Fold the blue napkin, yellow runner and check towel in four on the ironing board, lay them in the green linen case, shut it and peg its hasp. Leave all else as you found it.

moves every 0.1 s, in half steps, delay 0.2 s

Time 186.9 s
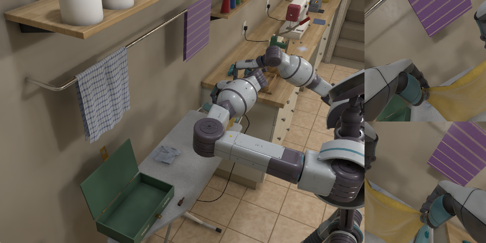C536 R582740683478597512414475545000t521543653i530560654m506558653e716751666 L553740629477597512586526455000t521452652i530435654m506434652e529704511

hold
hold
hold
hold
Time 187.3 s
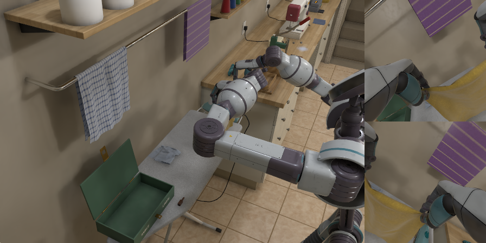C536 R582740682478597512414475545000t521543653i530560654m506558653e716751666 L553740629477597512586526455000t521452652i530435654m506434652e529704511

hold
hold
hold
hold
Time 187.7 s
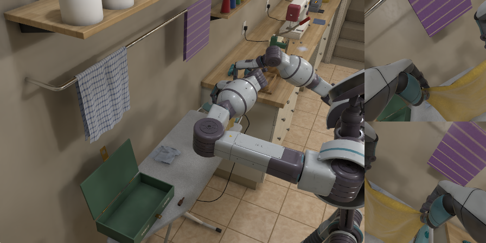C536 R582740682478597512414475545000t521543653i530560654m506558653e716751666 L553740629477597512586526455000t521452652i530435654m506434652e529704511

R501504498 L500502500
R503518497t502520493i498486494m501496498 L503518497t503483494i499513495m500503499
R507536496t503523492i498484493m501495498 L507536496t503480492i499515494m501504499
R510554495t503524492 L510554495t503479492
